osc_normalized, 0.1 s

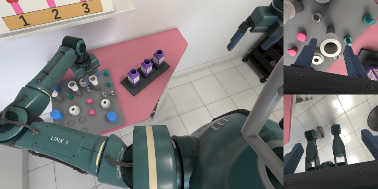R 392 -140 357, 0 0 -100, 0 -100 0, 110. L 431 455 124, 0 0 -100, 65 -76 0, 51. Base. Camera 54 235 705, 44 -2 -90, -4 -100 1

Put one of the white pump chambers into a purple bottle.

[0.000, 0.000, 0.000, 0.000, 0.000, 0.000, -1.00, 0.000, 0.000, -0.003, 0.000, 0.000, 0.000, 0.39, 0.000, 0.000, 0.000]
